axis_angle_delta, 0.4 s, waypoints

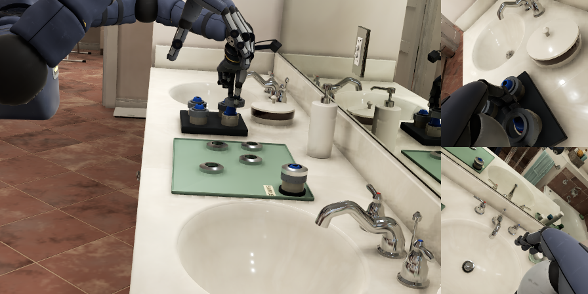R 391 -419 335, 0 0 -100, 98 -20 0, 96, tips 15 -12 123, 21 106 124, 4 106 125, -13 107 122, -28 104 102. L 608 284 105, 0 0 -100, -11 -99 0, 50, tips 15 -13 125, 24 -78 125, 6 -78 125, -10 -42 56, -22 -42 51. Base. Camera 202 -1426 497, 21 93 -29, 98 -19 8

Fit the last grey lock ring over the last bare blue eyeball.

right position: 0.0 0.0 0.0
left position: -0.4 2.4 -0.8; rotation: 0.01 0.04 1.00 9.8; gripper: 3.5; thumb: 0.1 -1.9 -0.2; index: -0.1 1.0 -0.2; middle: 0.0 1.0 -0.3; ring: -0.1 0.0 0.1; little: 0.1 0.0 0.0
base: 0.0 0.0 0.0
